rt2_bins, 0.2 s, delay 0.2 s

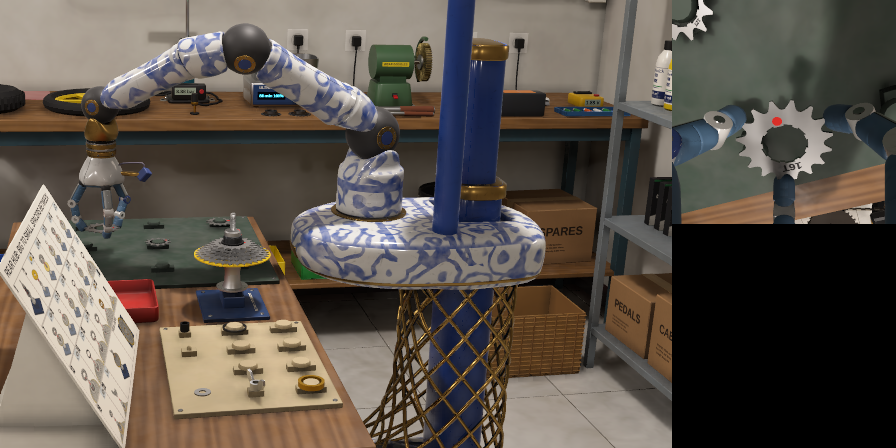R 612 -50 67, 1 0 -100, 75 66 1, 65, tips 0 -39 147, 35 20 147, -36 21 147. Base. Camera 602 2030 689, -22 -93 -28, -98 21 4

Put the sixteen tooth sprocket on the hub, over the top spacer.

0 107 155 142 128 128 129 145 128 128 128 128 128 128 128 128 128 128 128 128
